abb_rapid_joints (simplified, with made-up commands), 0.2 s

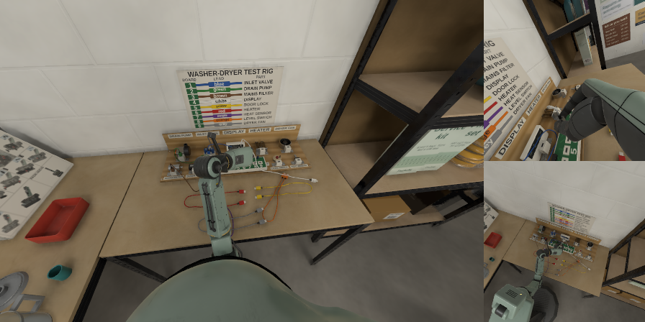R joints 3 18 127 -43 -94 97, 641 -178 1020, 83 -15 -54, -22 -97 -6, 1, tips 24 42 149, 21 70 151, 8 54 76, -13 52 67. Torso joints 535. Base. Head -17 46. Camera 107 -23 1516, 67 -20 -72, -29 -96 0
MoveAbsJ [2.9,18.2,127.3,-43.0,-93.6,97.4], v10, fine, tool0;
g_MoveTo 1.2;
Set_thumb [24.0,42.1,148.6];
Set_index [21.3,70.5,150.7];
Set_middle [8.0,54.2,75.6];
Set_ring [-13.3,52.3,67.3];
Set_torso [534.7];
Set_base [0.0,0.0,0.0];
Set_head [-17.0,45.8];

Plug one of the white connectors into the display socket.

MoveAbsJ [2.7,23.3,115.5,-42.6,-92.5,103.5], v300, fine, tool0;
g_MoveTo 0.0;
Set_thumb [24.8,67.0,138.7];
Set_index [25.7,44.4,139.8];
Set_ring [-13.3,52.4,67.3];
